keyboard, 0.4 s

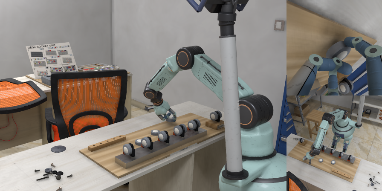R 158 708 1785, 43 82 38, 61 -57 55, 42, tips 0 24 115, 30 12 150, -29 12 149. Base. Camera 748, 0 30 95, 100 -2 0

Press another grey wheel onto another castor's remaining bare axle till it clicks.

> a3 r66 s47 k10 j11 x15
